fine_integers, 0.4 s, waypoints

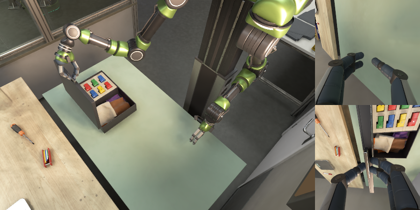R 620 -419 1226, 15 26 -95, -99 0 -16, 5, tips 0 -10 145, 12 14 147, -12 10 146. L 286 225 977, 67 0 -74, -74 0 -67, 18, tips 0 18 146, 12 -17 147, -12 -17 146. Base. Camera 801 423 2084, -39 -39 -83, -74 68 3
62028,-41869,122589,-20329,19877,1023,489,0,-1013,14458,1151,1412,14665,-1151,960,14626,28590,22470,97673,-17898,17949,-6933,1802,0,1825,14555,1151,-1671,14664,-1151,-1701,14642,0,0,0

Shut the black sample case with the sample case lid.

56941,-41892,121995,-19841,19108,-234,0,0,516,13697,1152,83,14128,-1152,-183,14111,28526,22479,97690,-17896,17941,-6951,1836,0,1894,14567,1152,-1651,14613,-1152,-1711,14637,1,3,-2
